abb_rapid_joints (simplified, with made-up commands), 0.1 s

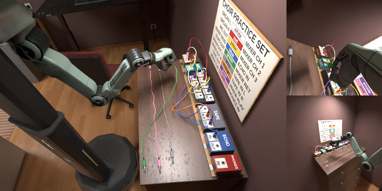R joints 67 20 121 26 -83 -40, 408 -510 154, 22 -44 -87, 88 -31 37, 0, tips 22 44 128, 25 69 130, 8 54 75, -13 52 68. Torso joints 682. Base. Camera -319 -712 797, 57 32 -76, 36 -92 -12
MoveAbsJ [67.4,19.8,120.6,26.5,-83.1,-39.8], v10, fine, tool0;
g_MoveTo 0.0;
Set_thumb [22.4,43.8,128.0];
Set_index [24.7,68.7,130.4];
Set_middle [8.1,53.8,75.3];
Set_ring [-13.5,52.1,67.6];
Set_torso [681.9];
Set_base [0.0,0.0,0.0];

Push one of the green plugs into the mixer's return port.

MoveAbsJ [71.4,23.0,116.2,32.8,-80.7,-50.9], v300, fine, tool0;
Set_thumb [25.0,62.0,117.3];
Set_index [28.1,50.8,119.6];
Set_middle [8.1,53.8,75.2];
Set_ring [-13.5,52.2,67.6];
